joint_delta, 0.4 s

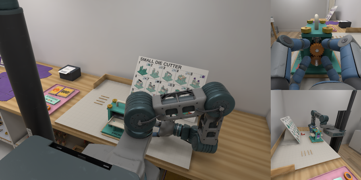R joints -4 74 67 120 -69 67 23, 386 50 113, 1 100 -3, 71 -3 -71, 44, tips 0 -31 158, 31 0 158, 0 31 158, -31 0 158. Torso joints 580. Base. Camera -286 -153 711, 80 29 -52, 37 -93 5

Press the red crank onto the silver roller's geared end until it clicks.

R506493425507500512524493t500505500i495500500m500494500r506500500 B500500500
